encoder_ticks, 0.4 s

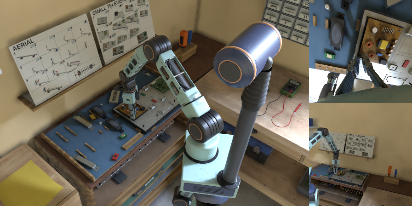R joints 43 51 0 94 -4 38 -37, 396 -361 67, -7 0 -100, -6 -100 0, 11. Torso joints 439. Base. Camera 126 856 1299, 9 -73 -68, -99 -14 1
2540,2628,2047,3121,2004,2477,1630,11,439,0,0,2048

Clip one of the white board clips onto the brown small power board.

2539,2642,2046,3115,2003,2472,1631,0,439,0,0,2048
